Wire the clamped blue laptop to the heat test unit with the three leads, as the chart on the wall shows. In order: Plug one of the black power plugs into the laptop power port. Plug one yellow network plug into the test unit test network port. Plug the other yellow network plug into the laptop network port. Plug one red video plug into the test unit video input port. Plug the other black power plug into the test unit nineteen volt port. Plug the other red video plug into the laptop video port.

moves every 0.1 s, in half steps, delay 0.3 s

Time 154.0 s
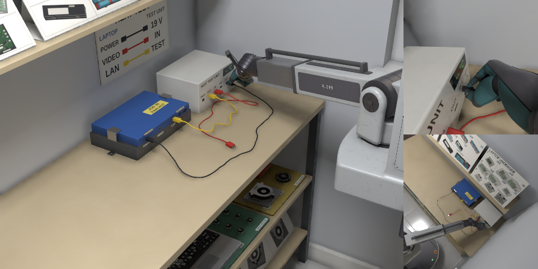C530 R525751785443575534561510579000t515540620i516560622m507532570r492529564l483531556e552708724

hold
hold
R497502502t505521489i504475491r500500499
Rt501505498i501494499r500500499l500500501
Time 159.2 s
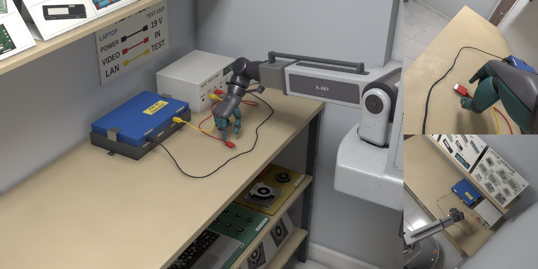C530 R520755688510599489424500435021t515520622i515575623m506536587r491532579l482532570e550701696

R500512500
R498504501
hold
Rt499500500
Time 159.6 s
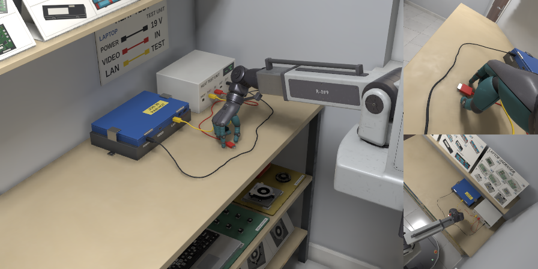C530 R520761686513598484421500438021t515520622i515575623m506536587r491532579l482532570e549707697

Rt499501500i500493500
R498502501t499505500i500490499
R498500501t499508500
Rt500503499i501495499
Rt501513496i502486497m500499497r500499497l501499498
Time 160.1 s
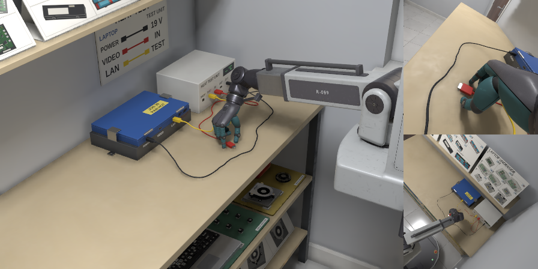C530 R520762686513598484421501439019t516520622i515572623m506536587r491532579l482532570e549707696

Rt503524491i505473492m500498496r500499496l501499496
Rt504531486i506467486m500498496r500499496l502499496
Rm500498496r500499496l502500496
Rt503531487i506469486m500498496r500499496l502500496
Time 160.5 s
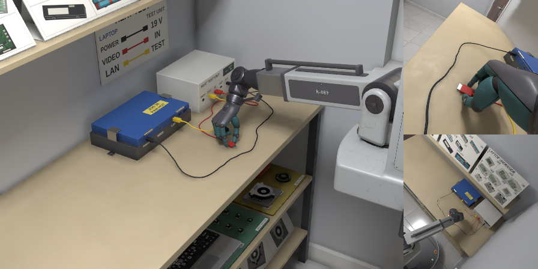C530 R520762686513598484421500438005t516528620i516560621m507536585r491531577l482532569e549707696

Rt502523492i504477491m500499496r500499496l501499496
Rt502522493i504478492m500499496r500499496l500499496
R498498501t503522492m500499496r500499496l500499496
R497488500500504500500i504478492m500499496r500499496
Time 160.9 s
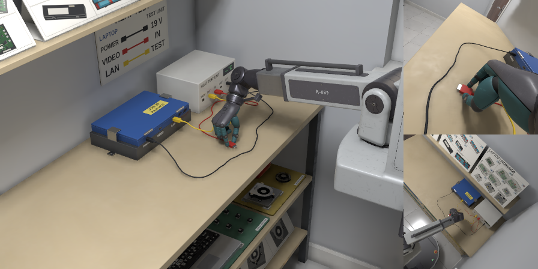C530 R520762686513598484421500438002t515529621i516559622m507533580r491530573l484531563e549707697

R494478495500510500500i504479492m500499496r500499496l500501498
R487478490500520500500m500500496r500500496
R482482483500530500500
R479490478498536501500m500500497r500500497l501500500
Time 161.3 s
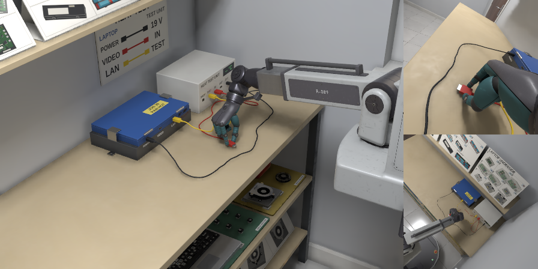C530 R519760686512598484420500440002t515529621i516559622m507532575r491529568l483530558e549706696

R476496478498536501500
R474498479500536500500
R471500482500538500500
R469502486501538502500
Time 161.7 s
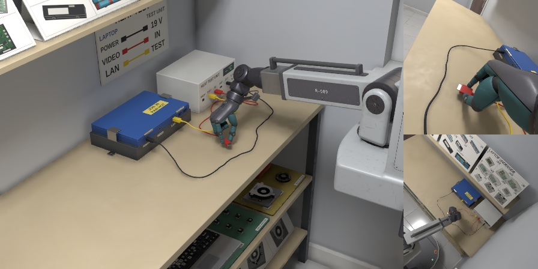C530 R515756682508598481408500460002t515529621i516559622m507532571r492528566l483531557e552703690

R468502491501538502500
R466504495500538500500
R467506500500536500500
R470508503501534502500
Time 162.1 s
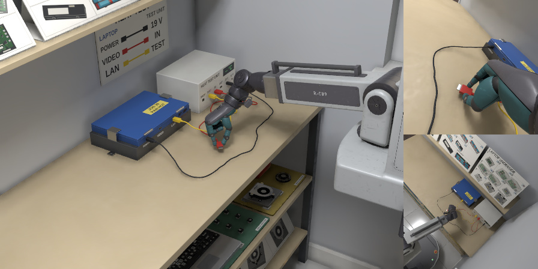C530 R508756678503598480401500487002t515529621i516559622m507532570r492528566l484531556e552702681

R474512502501532502500
R481520502501520502500
R490522503500510500500
R497514502
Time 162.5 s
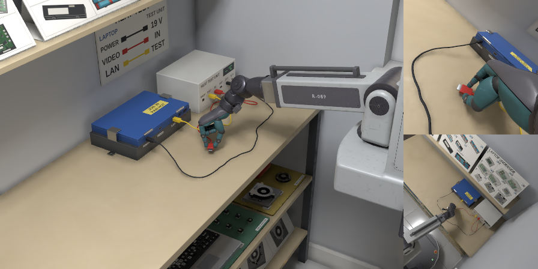C530 R501758678498598479401500514002t515529621i516559622m507532570r492528565l484531556e550703674

R498506501
hold
hold
Rt503517494i502484495
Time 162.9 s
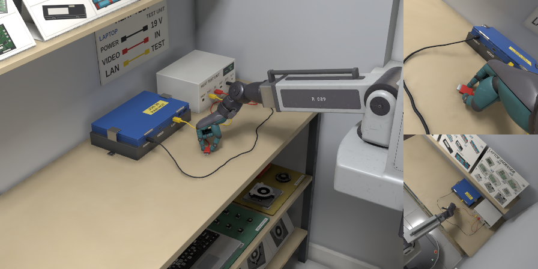C530 R500762678496598480402500521002t515529621i516559622m507532570r492528565l484531556e549706671

Rt501506499i501495499r500500499l500500501
Rt500499500i501500500r500500501l501500500
Ri500501500r499500500l501500500
Rt500500499r500500499l501500500
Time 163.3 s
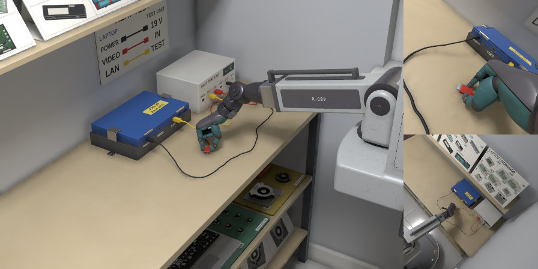C530 R499762678496598480402500521002t515529621i516559622m507532570r492528566l484531556e549706671

Rt500499500i499500500r500500499l499500500
R500500503498500501500t500497500i499502501
R501502504488500504500t500496500i499504501
R502504506476498505500t500497500m500500502r500500501l500500502
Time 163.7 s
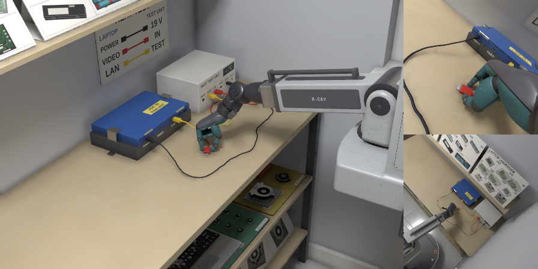C530 R499762678496598480402500521005t515527621i516561622m507532570r492528566l484531556e549706671

R502504506469498506500t500499500i500504500m500502505r500500503
R502504506466498505500t500500501l500500502
R503506508465496506500i500502500m500501503r500501503l500500502
R503506508463496508500t500499501m500500502l500500505
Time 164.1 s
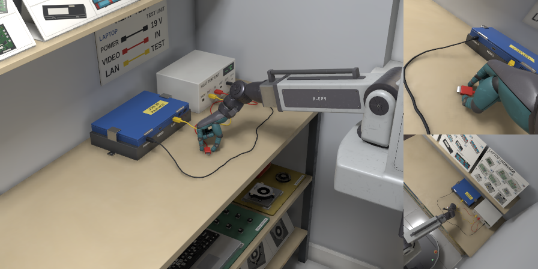C530 R500762678493595469402500520009t515525621i515565623m507532571r492528567l483531557e549708675

R502506506465498506500r500501502
R501506504472498506500m500500502l500500502
R500504503482498503500t499498501l500500501
hold
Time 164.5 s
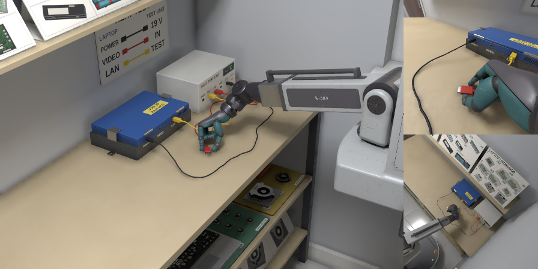C530 R500762678490583445402500518009t516526621i515567623m507533576r492529570l483531561e550713686

hold
Rt498497500
Rt499500501i500499500m500503509r500502507l499502509
R498504501500490500500t499501500
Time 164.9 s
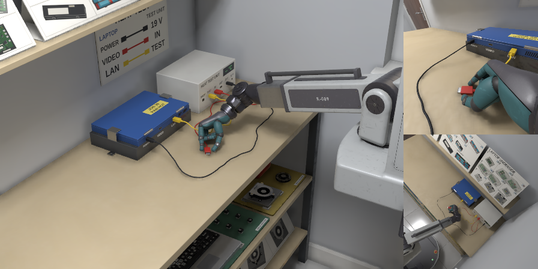C530 R500762678489577437401500517010t516525622i515567623m507533577r492529571l483531562e550717691

R498502501500480500500t500508498i501490498m500502506r500501503l500501505
R497502502500476500500t500519494i503479495m500499498r500499496l501500498
R497502502500474500500t502526490i505473491m500498496l502499496
R497500502500474500500m500498496r500499496l502499496
R496500501500476500500t500517495i503484495m500498496r500499496l502500496
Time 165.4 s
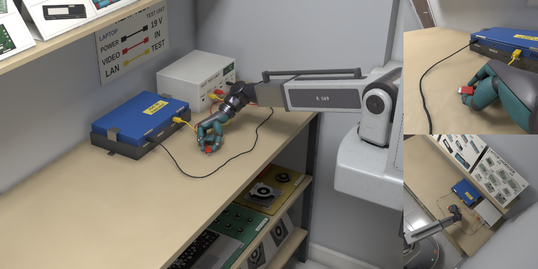C530 R500762678495577436400500508005t516529621i516562622m507536586r492531577l482532569e548718694

R497500502500484500500t500512497i502488497m500499496r500499496l501499496
Rt499510498i501491498m500499496r500499496l501499496
Rt499508498i501493498m500499496r500499496l500499497
Rt499507499i501494499m500499496r500499496l500501498
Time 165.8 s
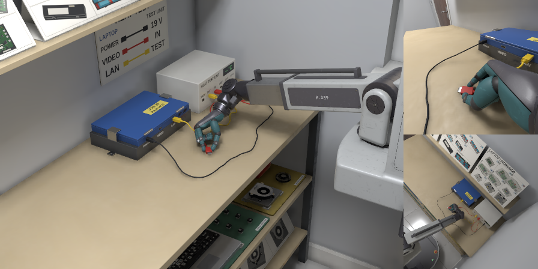C530 R500762678506577436401500490002t517530622i516560622m507533580r492530572l484531563e541718699

Rt499509498i501492498m500501499r500501498l500501501
Rt500518494i503482495l500501502
Rt501528488i505471489m500501500r499501499
Rt503535483i507465484m500500498r499500497l501500499
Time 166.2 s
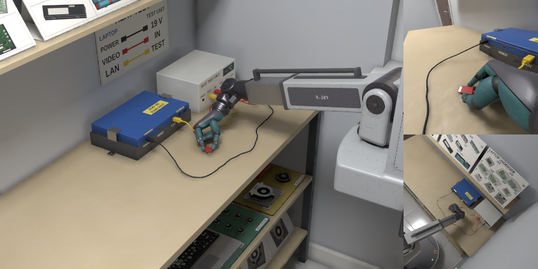C530 R500762679507577436401500489002t517530622i516562622m507532575r492528568l483531559e540718700

R500498500t503537481i507464482m500499496r500500496l501500498
R497486500500504500500t504539479i508462480m500499496l501500498
R494472499500510500500i508462480r500500496
R493472500503520500500t504539479m500500498l500500499
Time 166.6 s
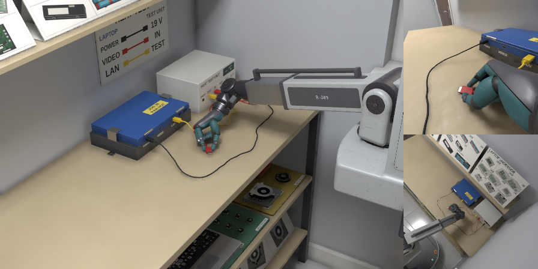C530 R500762679507577436401500489001t517530622i516560622m507533574r492529568l483531560e541718700

R493480500503532500500
R488480501503544500500
R484478499503550500500
R478478497504554499500
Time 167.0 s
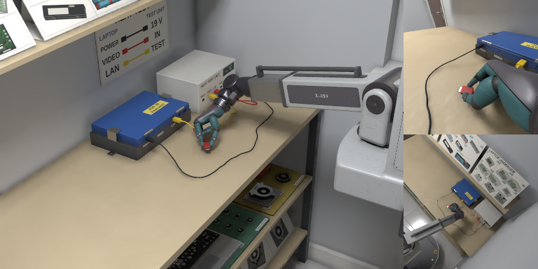C530 R499757678500578437400500500001t516531622i516560622m507532571r492529565l483531557e543714697

R475480496506556498500
R472484496504558499500
R471486494504560499500
R471488494503560498500
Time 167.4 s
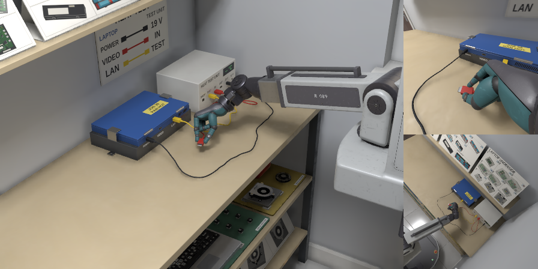C530 R494752678478579443407501537001t516531622i516560622m507533570r492529564l483531557e549709685

R470490497502560499500
R472492499503558500500
R472492499503556500500
R473494500501556502500
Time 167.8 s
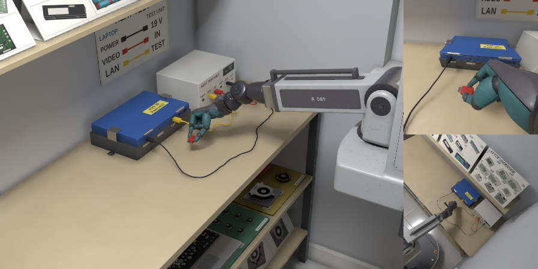C530 R488750678458581459432501573001t516531622i516560622m507533570r492529564l483531557e550704668

R474496505500558503500
R475496506500560503500
R476498508501560504500
R479498508502560506500
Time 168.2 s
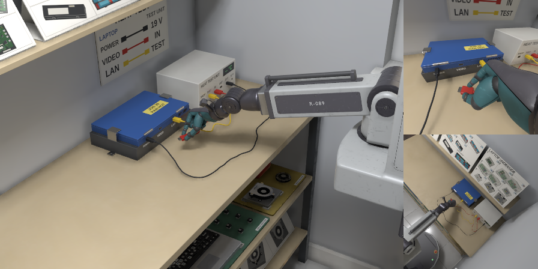C530 R482748678445581480467501595001t516531622i516560622m507533570r492529564l483531557e544703654

R480498507502560506500
R482500506501558504500
R483500508502554503500
R486502508502546503500
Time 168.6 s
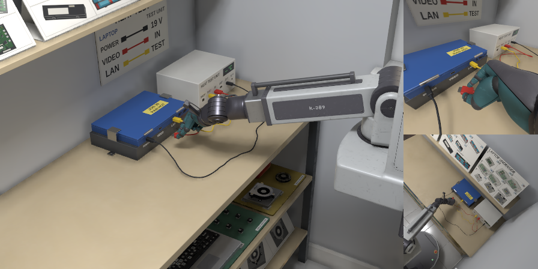C530 R477747680439579506511500599001t516531622i516560622m507533570r492529564l483531557e532704643

R486502508501538502500
R484502512500526500500
R482502513500514500500
R488502511
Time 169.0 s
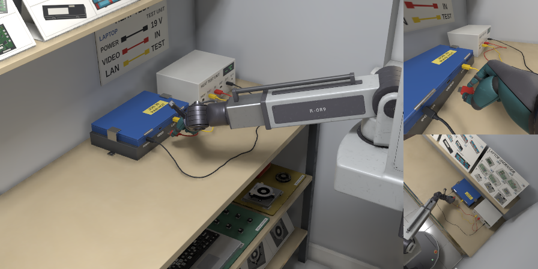C530 R474747682443577529546500589001t516531622i516560622m507533570r492529564l483531557e518705637

hold
hold
hold
hold
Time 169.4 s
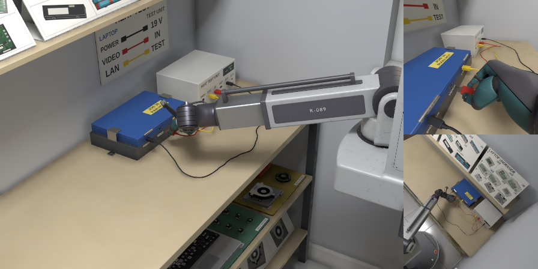C530 R471748685446577535554500584001t516531622i516560622m507533570r492529564l483531557e509706637

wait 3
R491500512500504500500
R483500520500508500500
R480500520500508500500
R485500514500506500500
R492500509
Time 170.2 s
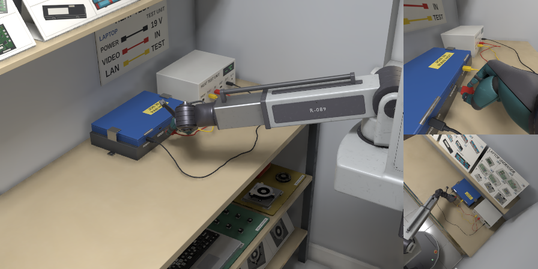C530 R470748686447577536556500583001t516531622i516560622m507533570r492529564l483531557e508706638

hold
hold
hold
R498500504
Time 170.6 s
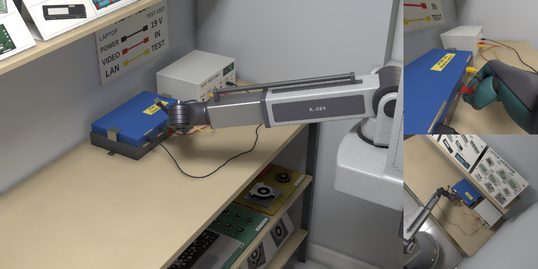C530 R467748688448577538559500581001t516531622i516560622m507533570r492529564l483531557e503706640

R496500505
R495500506
R495500506
R496500505
R496500505
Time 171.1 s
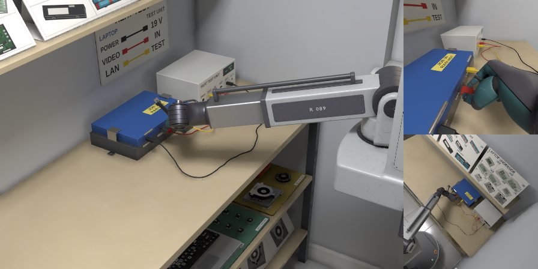C530 R467748689448577538559500581001t516531622i516560622m507533570r492529564l483531557e503706640

hold
hold
hold
R495502504
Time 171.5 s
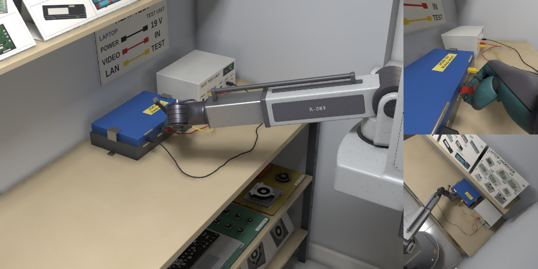C530 R466748689448577538559500581001t515531622i516560622m507533570r492529564l483531557e502706641

R491502504
R486502505
R486502505
R488506504503500508500t509538480
R491514502513500520500
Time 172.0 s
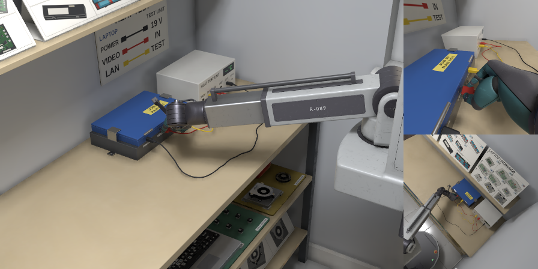C530 R465748689448577538559500581000t513531622i516560622m507533570r492529564l483531557e501706641

R492514503514498522500
R492510503507498512500
R491502504498500497500
R488496507488500481500t512537480
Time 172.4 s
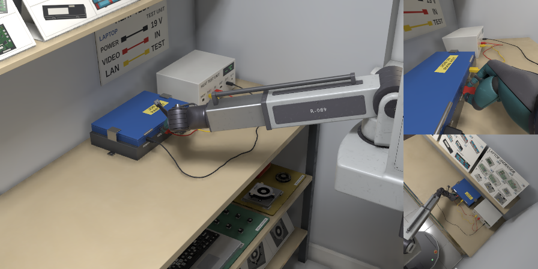C530 R465749689442569542559500581000t512532621i516561622m507533570r492529564l483531557e502709640

R486490508480500470500
R486490508478498467500
R487494510484498475500
R490498507493498488500
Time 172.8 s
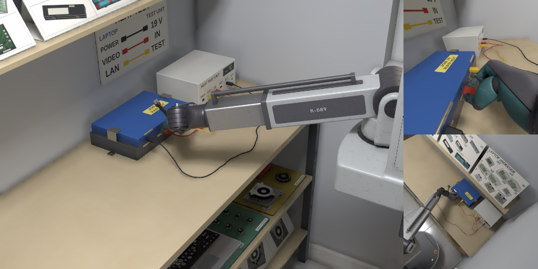C530 R464748690446574539559500581000t511532621i516561622m507533570r492529564l483531557e502709640

R494504505502500503500
R495512504513500520500
R495514504514498522500t511537480
R494510505508498511500
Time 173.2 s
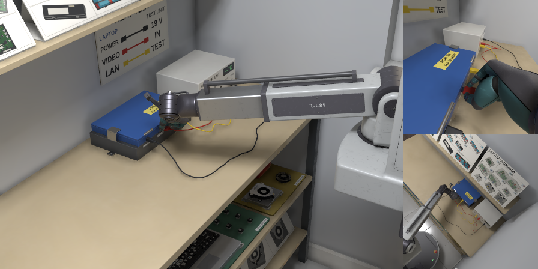C530 R464746690457585532559499581000t513532622i516561622m507533570r492529564l483531557e495702644

R492506506502500503500
hold
Rt512538480
R490504507t512539478i509459478
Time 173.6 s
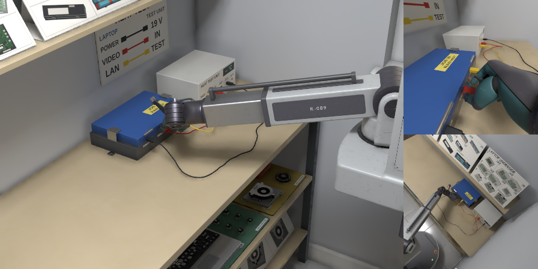C530 R464748690448577538559500581000t513532622i516561622m507533570r492529564l483531557e500706641

hold
R489506508
hold
R489504508t508540478i509458477
hold
